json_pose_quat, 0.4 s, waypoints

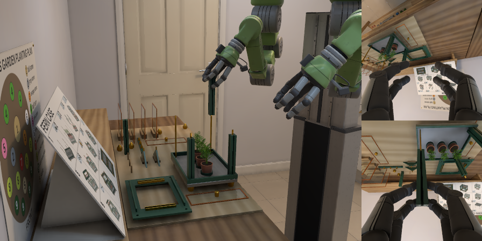R 437 -93 328, 62 -16 -77, 26 97 1, 13, tips 19 -14 146, 18 15 146, -18 4 143, -18 -6 143. L 500 353 336, 50 -41 -76, 64 77 0, 52, tips 18 34 147, 18 -33 146, -18 -33 146, -18 34 146. Base. Camera 1162 1003 550, -46 -84 -27, -87 48 -1
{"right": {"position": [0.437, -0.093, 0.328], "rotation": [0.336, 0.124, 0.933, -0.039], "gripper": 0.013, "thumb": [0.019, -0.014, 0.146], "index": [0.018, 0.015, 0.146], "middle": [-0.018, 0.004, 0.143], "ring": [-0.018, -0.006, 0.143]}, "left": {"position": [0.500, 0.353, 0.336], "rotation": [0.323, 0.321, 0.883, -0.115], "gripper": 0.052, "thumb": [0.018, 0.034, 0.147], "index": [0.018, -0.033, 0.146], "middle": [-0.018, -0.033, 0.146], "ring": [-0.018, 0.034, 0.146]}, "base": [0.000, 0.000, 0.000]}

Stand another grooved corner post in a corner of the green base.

{"right": {"position": [0.436, -0.092, 0.220], "gripper": 0.000, "thumb": [0.019, 0.016, 0.128], "index": [0.018, -0.027, 0.118], "middle": [-0.018, -0.030, 0.118], "ring": [-0.018, 0.028, 0.119]}, "left": {"position": [0.499, 0.353, 0.336], "thumb": [0.018, 0.034, 0.146], "index": [0.018, -0.034, 0.146], "middle": [-0.018, -0.034, 0.146]}}
